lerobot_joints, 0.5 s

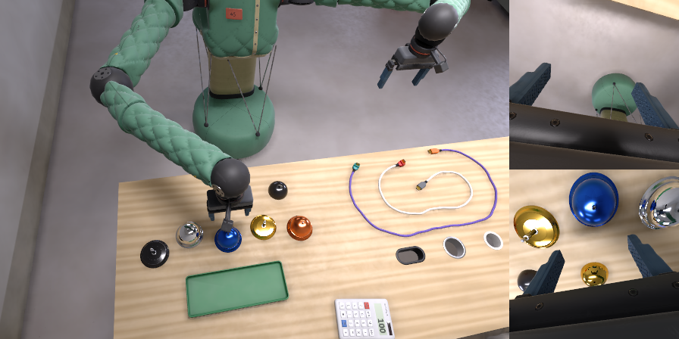R joints 89 29 -77 70 84 -101 41, 969 -175 84, 0 0 -100, 0 -100 0, 86. L joints 107 66 -84 110 105 -108 47, 671 400 232, 0 0 -100, 0 -100 0, 110. Torso joints 454. Camera 1291 -228 901, -48 16 -86, 18 98 8
{"right_j1.pos": 89.1, "right_j2.pos": 28.5, "right_j3.pos": -76.8, "right_j4.pos": 70.0, "right_j5.pos": 84.3, "right_j6.pos": -101.0, "right_j7.pos": 40.6, "right_grip.pos": 78, "left_j1.pos": 107.4, "left_j2.pos": 65.7, "left_j3.pos": -83.6, "left_j4.pos": 110.2, "left_j5.pos": 104.5, "left_j6.pos": -107.9, "left_j7.pos": 47.3, "left_grip.pos": 100, "t1.pos": 453.8}

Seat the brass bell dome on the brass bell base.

{"right_j1.pos": 87.3, "right_j2.pos": 34.4, "right_j3.pos": -75.6, "right_j4.pos": 87.2, "right_j5.pos": 86.8, "right_j6.pos": -102.3, "right_j7.pos": 52.0, "right_grip.pos": 78, "left_j1.pos": 107.5, "left_j2.pos": 65.5, "left_j3.pos": -83.6, "left_j4.pos": 110.0, "left_j5.pos": 104.6, "left_j6.pos": -108.0, "left_j7.pos": 47.2, "left_grip.pos": 100, "t1.pos": 452.3}
